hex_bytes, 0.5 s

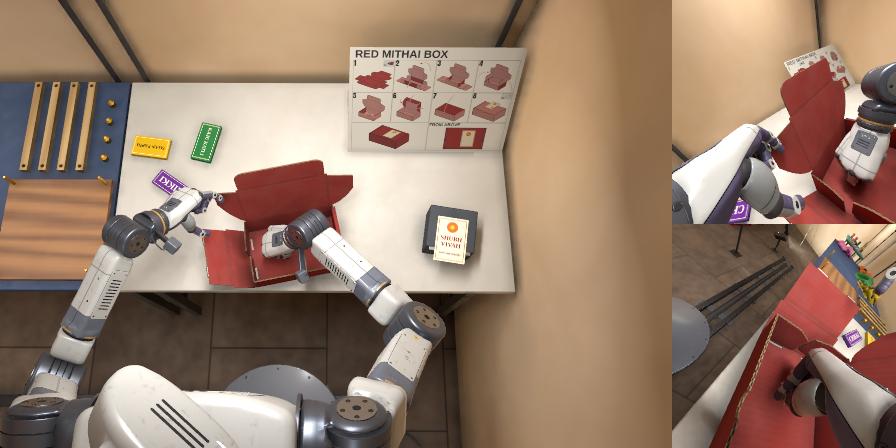R -128 1373 340, 17 98 4, -99 17 1, 0, tips 7 48 122, 18 43 123, 6 43 74, -10 40 66, -22 39 59. L -284 1216 395, 44 90 2, -37 20 -91, 45, tips 15 -5 124, 15 -87 126, 6 -44 74, -10 -40 66, -21 -39 59. Base. Camera 2188, 0 96 29, 100 0 0

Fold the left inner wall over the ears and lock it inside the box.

800800800800800800FFF8008008008008008008008008008008008008008008007B57C37BC76277B9D684F8008008008047E87F6800800800800800800800800800800800800
